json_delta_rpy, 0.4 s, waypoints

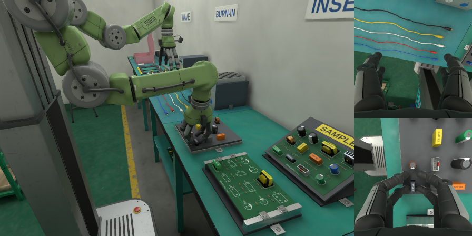R 396 -125 841, 0 24 -97, 100 0 0, 15, tips 18 -16 147, 18 16 147, -18 15 147, -18 -16 147. L 429 348 1016, -1 0 -100, 18 -98 0, 126, tips 18 74 147, 18 -74 147, -18 -74 147, -18 74 147. Base. Camera 165 -694 1227, 25 86 -44, 96 -29 -3

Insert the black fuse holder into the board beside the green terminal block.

{"right": {"position": {"x": 0.5, "y": 0.2, "z": -0.2}, "grip": 0.04, "thumb": {"thumb_x": 0.0, "thumb_y": 5.0, "thumb_z": 0.0}, "index": {"index_x": 0.0, "index_y": -5.0, "index_z": 0.0}, "middle": {"middle_x": 0.0, "middle_y": -5.1, "middle_z": 0.0}, "ring": {"ring_x": 0.0, "ring_y": 5.0, "ring_z": 0.0}}, "left": {"position": {"x": 0.7, "y": 0.7, "z": -0.5}, "rotation": {"roll": -0.4, "pitch": -0.2, "yaw": -0.4}}}
